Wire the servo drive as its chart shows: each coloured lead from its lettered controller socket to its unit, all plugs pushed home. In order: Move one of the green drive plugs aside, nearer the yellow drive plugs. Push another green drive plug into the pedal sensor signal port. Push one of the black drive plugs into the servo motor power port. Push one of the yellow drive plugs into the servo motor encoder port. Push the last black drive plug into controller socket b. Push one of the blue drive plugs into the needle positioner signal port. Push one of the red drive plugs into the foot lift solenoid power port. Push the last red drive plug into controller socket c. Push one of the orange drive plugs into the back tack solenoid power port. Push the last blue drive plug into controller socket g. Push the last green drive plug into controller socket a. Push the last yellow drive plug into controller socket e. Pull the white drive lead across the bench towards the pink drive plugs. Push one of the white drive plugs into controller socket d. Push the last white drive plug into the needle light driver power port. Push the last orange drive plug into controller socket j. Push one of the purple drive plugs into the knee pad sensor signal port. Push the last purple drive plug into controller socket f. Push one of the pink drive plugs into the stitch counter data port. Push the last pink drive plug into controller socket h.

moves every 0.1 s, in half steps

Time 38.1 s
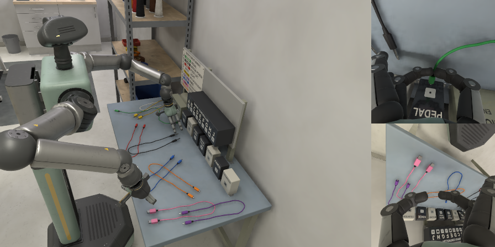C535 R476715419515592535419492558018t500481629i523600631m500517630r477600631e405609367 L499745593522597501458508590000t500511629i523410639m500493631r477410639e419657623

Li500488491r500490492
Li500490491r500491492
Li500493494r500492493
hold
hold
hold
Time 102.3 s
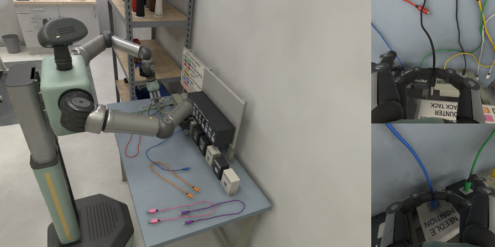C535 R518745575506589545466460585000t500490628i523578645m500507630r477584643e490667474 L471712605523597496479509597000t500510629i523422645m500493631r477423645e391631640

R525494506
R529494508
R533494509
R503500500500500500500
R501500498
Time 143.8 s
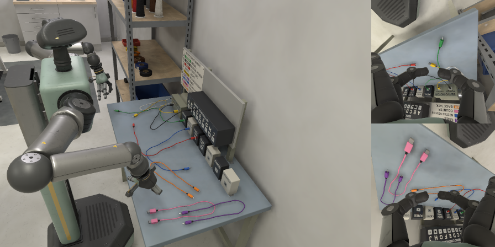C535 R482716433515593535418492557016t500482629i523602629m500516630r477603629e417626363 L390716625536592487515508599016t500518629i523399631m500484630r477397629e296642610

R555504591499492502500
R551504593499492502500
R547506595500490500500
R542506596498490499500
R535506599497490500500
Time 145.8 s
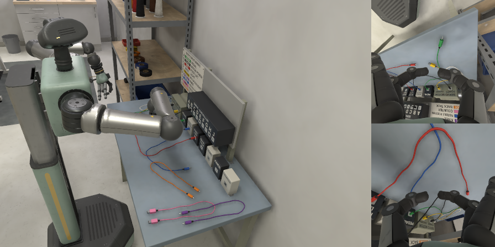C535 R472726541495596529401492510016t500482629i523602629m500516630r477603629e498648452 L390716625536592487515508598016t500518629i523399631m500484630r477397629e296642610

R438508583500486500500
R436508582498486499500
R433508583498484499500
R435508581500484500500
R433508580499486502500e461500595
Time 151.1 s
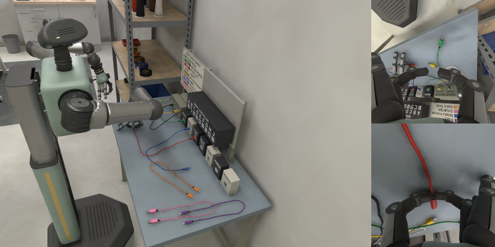C535 R436753582487597522402492480000t500490628i523593637m500507630r477590639e475664503 L390716625536592487515508598016t500518629i523399631m500484630r477397629e296642610

R501476498
R501454498i500493504r500496502
R503432495500506500500i500493504r500495503
R511420491498516499500i500493504r500494503
R524420487498524499500e517452493
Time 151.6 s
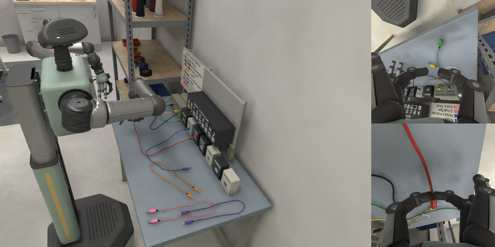C535 R438738582490597523401492488000t500490628i523582643m500507630r477582643e478657502 L390716625536592487515508598016t500518629i523399631m500484630r477397629e296642610

R534430483497532500500e521438488
R545442478496534502500i500497501r500497501e520426490
R552450478496534502500e519434484
R560456474496534499500e519442477
R564462472497534500500e518450471
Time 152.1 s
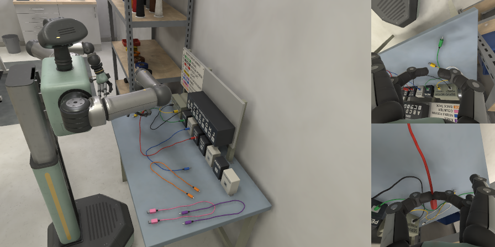C535 R453723576497598522403492521000t500490628i523578645m500507630r477578645e484640496 L390716625536592487515508598016t500518629i523399631m500484630r477397629e296642610

R564466472496534502500e518462468 Le502500504
R564468472496534502500e513456472
R565468471496534502500e510454473
R566464473496534502500e508450471
R564468472496534502500e507460473
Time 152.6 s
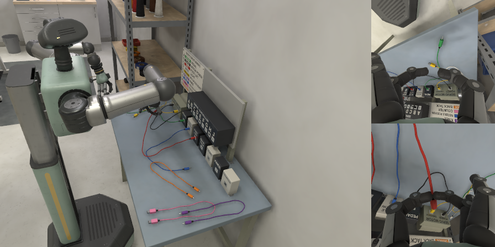C535 R471715569501598519415491552000t500490628i523578645m500507630r477578645e488627487 L390716625536592487515508598016t500518629i523399631m500484630r477397629e296642610

R567468472497534500500e508470471
R567468472497532500500e505466472
R567468472496534502500e502466477
R569468473498534503500e502478480
R569474476498534503500e500476483
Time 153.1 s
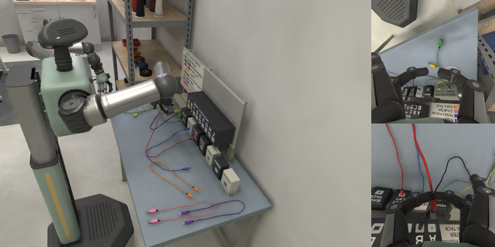C535 R490706562504599515436491576000t500490628i523578645m500507630r477578645e490619480 L390716625536592487515508598016t500518629i523399631m500484630r477397629e296642610

R571482480498534503500e496476492
R574488486499534502500e496488502
R572502495499534502500t500510494m500483489
R566514503499530502500t500507496i500503499m500487492r500503499
R555522510499518502500t500505498i500506497m500490495r500506497
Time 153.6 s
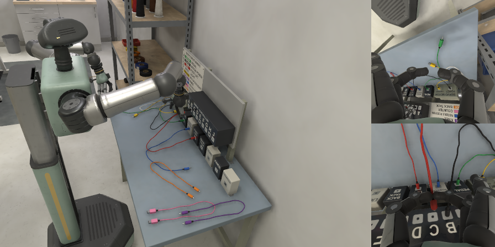C535 R509707561506599512462491592000t500490628i523580644m500507630r477580644e489618481 L390716625536592487515508598016t500518629i523399631m500484630r477397629e296642610

R539522511t500503498i500508496m500493496r500508496
R520512507501502498500t500504498i500508495m500492496r500508495
Rt500505497i500507496m500491495r500507496
Rt500506497
R498498496m500490494
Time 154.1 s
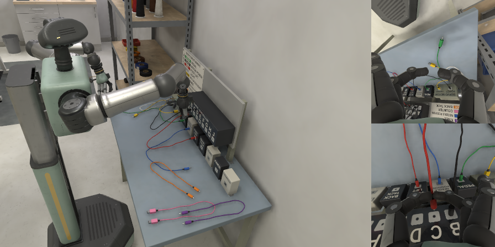C535 R513709562507599512464491593000t500489629i523590639m500507631r477589639e488621484 L390716625536592487515508598016t500518629i523399631m500484630r477397629e296642610

Rt500507496m500489493
Ri500499501m500488493r500499500
R500500497
R498500496t500508495i500498501m500487491r500498501
hold
Rt500509494i500498501m500485490r500498502
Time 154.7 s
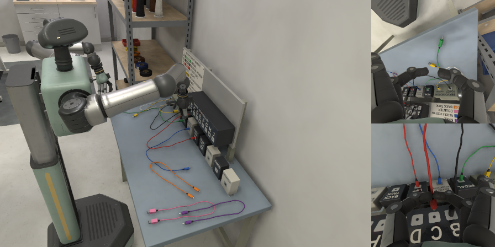C535 R513710562507599512464491593000t500489629i523588640m500507631r477588639e489621484 L390716625536592487515508598016t500518629i523399631m500484630r477397629e296642610

Rt500510494i500497501r500497502
Ri500497502m500484489
R501498498499500502500
R506496499499500504500t500511493i500498502m500482488r500497501
R508496499498500506500
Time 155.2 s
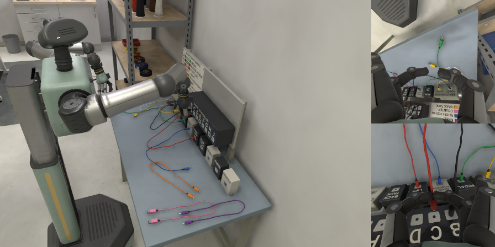C535 R514710562505599512464491593000t500490629i523585642m500507631r477585641e488621485 L390716625536592487515508598016t500518629i523399631m500484630r477397629e296642610

R508496499498500506500t500512492i500498501m500481486r500497502
R507496500497500505500
R507494500497500505500t500513491m500480485r500497502
R507494500498500506500i500498501m500479484
R510496500498500506500i500497501r500497501
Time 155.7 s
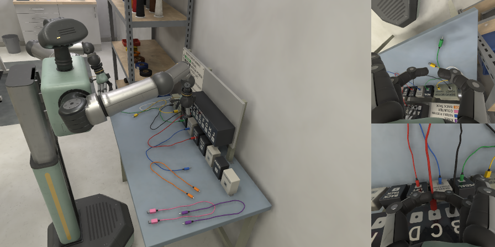C535 R516709563500600509464491593000t500490629i523583643m500507631r477581644e486622490 L390716625536592487515508598016t500518629i523399631m500484630r477397629e296642610

R510496500499500504500
R507496500i500497501r500498501
R506498499
R506498499
R507498500
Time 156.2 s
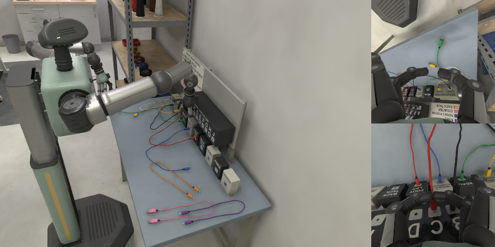C535 R519708564497600509464491593000t500490629i523579644m500507631r477578645e484623494 L390716625536592487515508598016t500518629i523399631m500484630r477397629e296642610

R506498502
R507500500500500497500
R508498499503500492500
R508496499505502489500
R510496500505502486500
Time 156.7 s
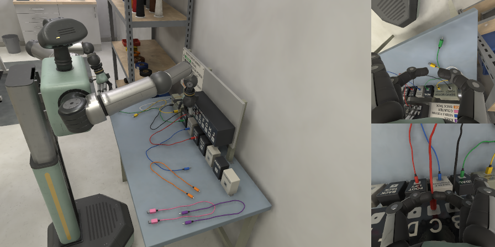C535 R520709564500600509464491593000t500490629i523579644m500507631r477578645e484623493 L390716625536592487515508598016t500518629i523399631m500484630r477397629e296642610

R512496501504502488500i500499501
R515494503
R519494504
R522494504
R522496504
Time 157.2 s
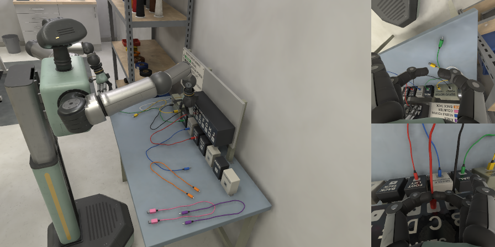C535 R522709565506599511465492593000t500490629i523578645m500507631r477578645e484623493 L390716625536592487515508598016t500518629i523399631m500484630r477397629e296642610

R522496504
R525496506
R531496508
R504502501500500500500
hold
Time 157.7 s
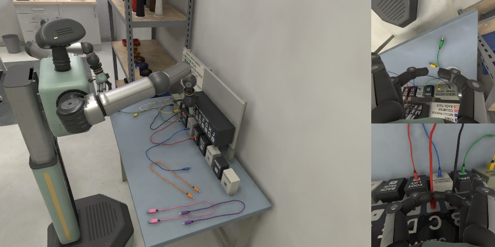C535 R522709565506599511465492593000t500489629i523578645m500507631r477578645e484624494 L390716625537592487515508598016t500518629i523399631m500484630r477397629e296642610

hold
hold
hold
hold
R501500498
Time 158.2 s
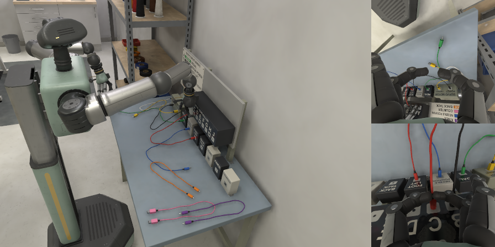C535 R522709565505599510465492593000t500489629i523578645m500507631r477578645e484624494 L390716625536592487515508598016t500518629i523399631m500484630r477397629e296642610

hold
hold
hold
hold
R500498497
hold
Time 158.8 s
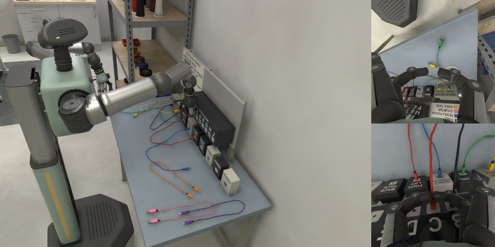C535 R522709565505599510465492593000t500490629i523578645m500507631r477578645e485623493 L390716625536592487515508598016t500518629i523399631m500484630r477397629e296642610

hold
hold
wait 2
R498498496
hold
R500498497m500479485
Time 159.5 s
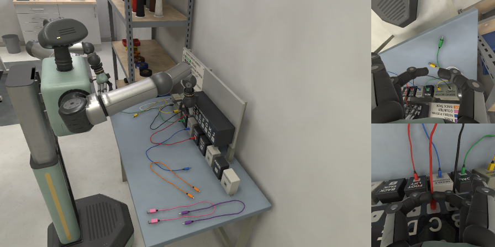C535 R522709565505599511465492593000t500490629i523578645m500507631r477578645e485623492 L390716625536592487515508598016t500518629i523399631m500484630r477397629e296642610

R503498500t500508494i500507496m500486490r500507496
R506498499t500499498i500514492m500500497r500514492
Rt500493500i500520488m500508500r500518489
R506498499t500493501i500516489m500510500r500517489
Rt500493501i500512491m500510501r500513490
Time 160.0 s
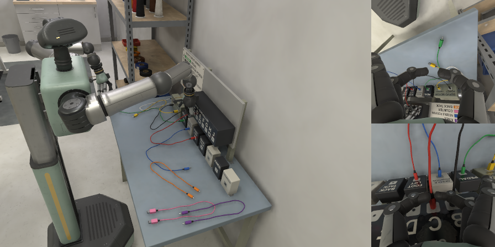C535 R522709565505599510465492593008t500485628i523596635m500511629r477595635e484623493 L390716625536592487515508598016t500518629i523399631m500484630r477397629e296642610

Rt500494501i500507494
Rt500497500m500507502
Rt500500501m500506502r500504497
Rt500501500i500502498
Rm500506503
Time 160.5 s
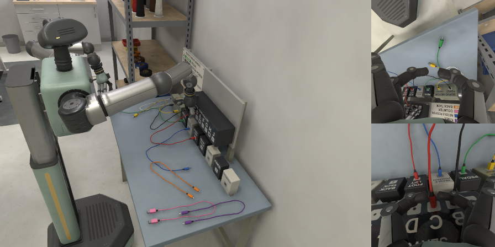C535 R523709565505599511464492593016t500481629i523601631m500515629r477602630e485623493 L390716625536592487515508598016t500518629i523399631m500484630r477397629e296642610

R498498499t500501500r500501498
Rr500500499
R498496499r500500501
R497490498r500499501
R495476494m500501501r500500501
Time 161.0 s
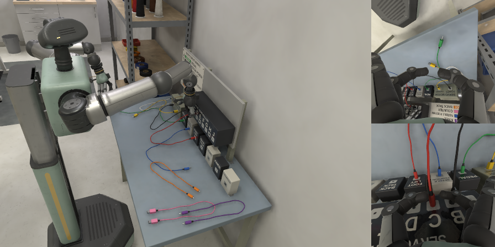C535 R522708566505599511464492593020t500482629i523601631m500520632r477602629e484623493 L390716625536592487515508598016t500518629i523399631m500484630r477397629e296642610

R485462487500502500500m500497500r500499501
R460452476500508500500m500496499r500501500e506454465
R440456464501516498500e508440447
R440478443502522497500e517454431
R455504421501524498500m500499499
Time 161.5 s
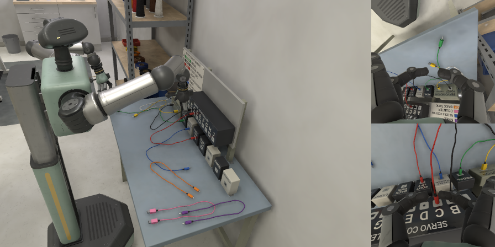C535 R512699558508599511475492596017t500482629i523601630m500517631r477603629e487611480 L390716625536592487515508598016t500518629i523399631m500484630r477397629e295642610

R484522410501524498500
R508532407500524497500
R520534406500526497500
R524534409500524497500e514512429
R525536407500524497500
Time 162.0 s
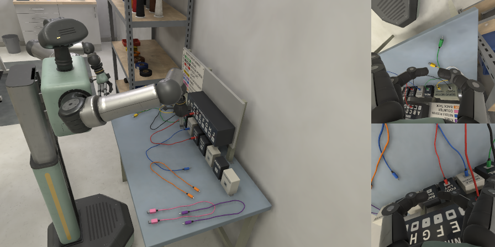C535 R513706535513599509496492600016t500482629i523601630m500516631r477603629e494614457 L391716625536592487515508598016t500518629i523399631m500484630r477397629e296642610

R525534407500526497500
R525536407500526497500
R525536407501524496500
R525536407498524496500e498516437
R525536407498524496500e495512442
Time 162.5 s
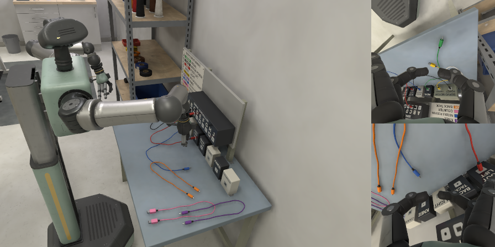C535 R520717508518598504521492597016t500482629i523601630m500516631r477603629e495620438 L390716625536592487515508598016t500518629i523399631m500484630r477397629e296642610

R525534410498524496500e494522439
R525536407498526496500e494536437
R528536407498526496500e490532439
R528538407498524496500e486524443
R525540410498524496500
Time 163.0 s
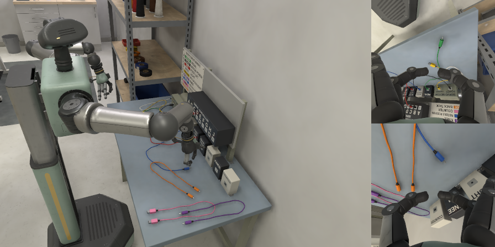C535 R528728483522598498543492590016t500482629i523601630m500516631r477603629e492627421 L390716625536592487515508598016t500518629i523399631m500484630r477397629e296642610

R522548417498526496500
R517562431498526496500
R513570448500522497500
R507562473500514497500
R500546493500508497500e508518516
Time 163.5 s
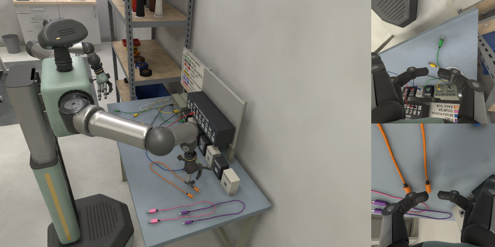C535 R532744466523597492561492579016t500482629i523601630m500516631r477603629e491636415 L391716625536592487515508598016t500518629i523399631m500484630r477397629e296642610

R497524500
hold
R498498499
hold
hold
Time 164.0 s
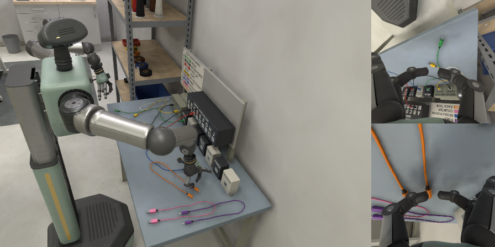C535 R532747467524597491562492578016t500482629i523601630m500516631r477603629e492637416 L390716625536592487515508598016t500518629i523399631m500484630r477397629e296642610

hold
R500498500
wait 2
R498498499
R498500499
R498504496
R496508495
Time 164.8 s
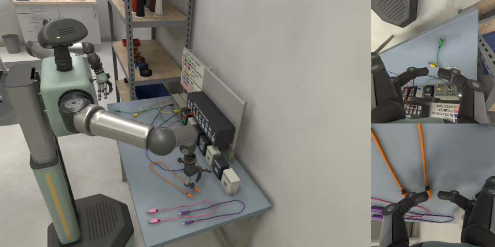C535 R532748467524597491562492578016t500482629i523601630m500516631r477603629e492637416 L390716625536592487515508598016t500518629i523399631m500484630r477397629e296642610

R495508494499498502500
R495508494
R496508492
R497508493
R498506496
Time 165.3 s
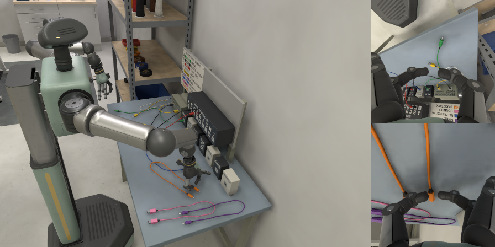C535 R532750465523597491561493579016t500482629i523601630m500516631r477603629e492639416 L390716625536592487515508598016t500518629i523399631m500484630r477397629e296642610

R498508499
R498508499
R498508499
R498508499
R498510499
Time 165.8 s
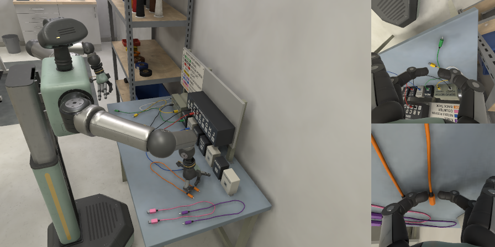C535 R531753465523597491561493579016t500482629i523601630m500516631r477603629e492640416 L390716625536592487515508598016t500518629i523399631m500484630r477397629e296642610

R498510499
R498498499
hold
hold
hold
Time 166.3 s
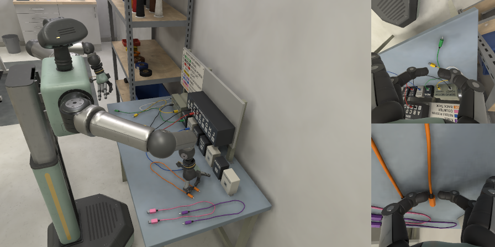C535 R531753465523597491561493579016t500482629i523601630m500516631r477603629e492640416 L390716625536592487515508598016t500518629i523399631m500484630r477397629e296642610

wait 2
Ri500501499m500499500
Rt500504500m500496500
Rt500505500m500495500
R500500500m500495500
Rt500504500i500502498m500495500
Rt500503500m500495500
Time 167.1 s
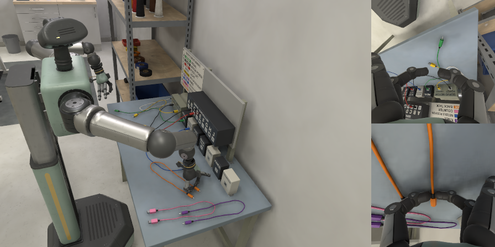C535 R532753465523597491561493579006t500487629i523600631m500511631r477603629e492640417 L390716625536592487515508598016t500518629i523399631m500484630r477397629e296642610

Rt500499500m500499500
Rt500504497i500501499m500492495r500497503
Rt500509493i500498502m500485489r500494505
Rt500510493i500495504m500485489r500494505
Rt500507496i500492506m500490494r500494505
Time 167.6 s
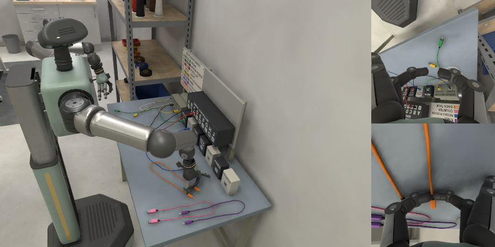C535 R532754465523597491561493579001t500489627i523598634m500507629r477598633e492641417 L391716625536592487515508598016t500518629i523399631m500484630r477397629e296642610

Rt500505498i500492506m500492496r500494505
Ri500493505r500494505
Rt500507497i500493505m500489494r500493505
Rt500509496i500495504m500486492
R498498496t500510494m500484489
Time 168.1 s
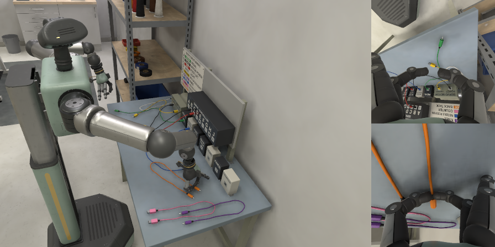C535 R532753466523597492561492579000t500489628i523593637m500507630r477590639e492640416 L390716625536592487515508598016t500518629i523399631m500484630r477397629e296642610

R498484496t500512493m500481487r500498501
R498462499t500513492m500480486r500498501
R497442508501496498500t500511494m500483489r500497502
R493428517502488497500t500507496m500488493r500496502
R488436533504480498500t500506497i500501499m500490494
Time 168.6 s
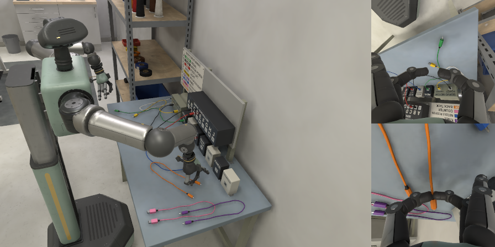C535 R531742467525597493558491581000t500490628i523587641m500507630r477586642e490635413 L391716625536592487515508598016t500518629i523399631m500484630r477397629e296642610

R484454550507472497500m500489494r500498501e499474502
R481474560510468497500t500505497m500491495r500498501
R481486565510468497500i500504497
R478496565510468497500i500506496r500499500
R477500567511468498500t500506497i500506496m500490494r500499500
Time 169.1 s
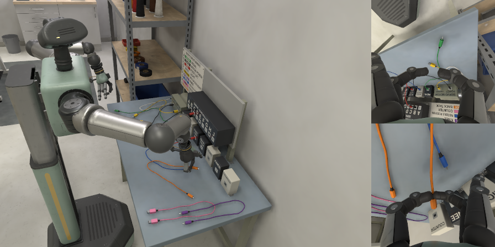C535 R526735484527596509532483593000t500489629i523584643m500507631r477582643e491632414 L390716625536592487515508598016t500518629i523399631m500484630r477397629e296642610

R478502565511468498500t500506496i500505497r500498500
R478504565511468498500r500497501e507502517
R478504565513466499500
R479504566512466501500i500501499r500497501
R482506566512468501500m500489493r500498501
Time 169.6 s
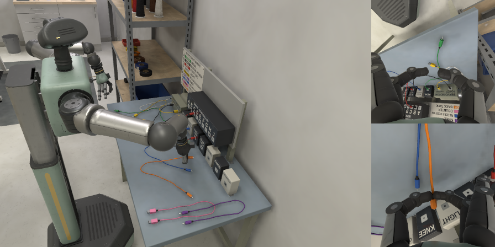C535 R520736503522594526502473596000t500489629i523589640m500507631r477579644e493634419 L390716625536592487515508598016t500518629i523399631m500484630r477397629e296642610

R485508566512468501500
R492512566510468503500i500498501
R501516564510468503500i500496502e513512541
R514524557512468504500
R528528547512470504500t500507496i500496502m500488493
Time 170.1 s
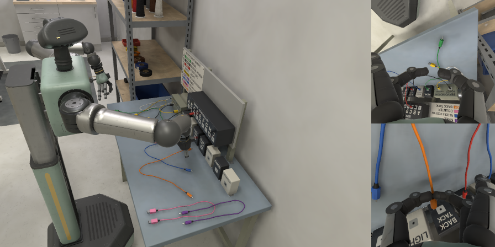C535 R519740520511591539476464590000t500489629i523586642m500507631r477578645e496639429 L390716625536592487515508598016t500518629i523399631m500484630r477397629e296642610

R536528533508478503500t500508495i500496502m500487492
R538524520t500507496i500496502m500489493r500499501
R524516507t500506496i500496502
R509504501501500498500
Ri500498501
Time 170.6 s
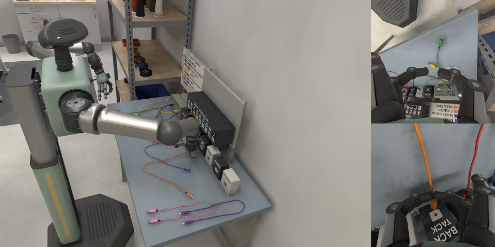C535 R527746527504590544465460585000t500489629i523580644m500507631r477577646e497643436 L391716625536592487515508598016t500518629i523399631m500484630r477397629e296642610

hold
hold
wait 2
R498498496
hold
hold
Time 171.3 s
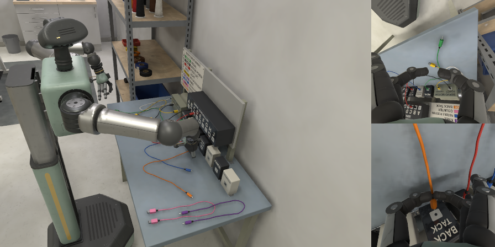C535 R527746527504590544465460585000t500489629i523579645m500507631r477577646e497643436 L390716625536592487515508598016t500518629i523399631m500484630r477397629e296642610

hold
R503498500500500503500
R506496502499498504500
R506496502498498506500
R505496503498498506500
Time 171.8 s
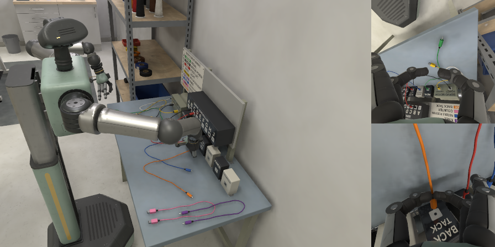C535 R528746528501590543466459585000t500489629i523579645m500507631r477577646e497643438 L390716625536592487515508598016t500518629i523399631m500484630r477397629e296642610

R508496503498500506500
R509494501498500506500
R506494502498498506500
R508496503498498506500
R509498501
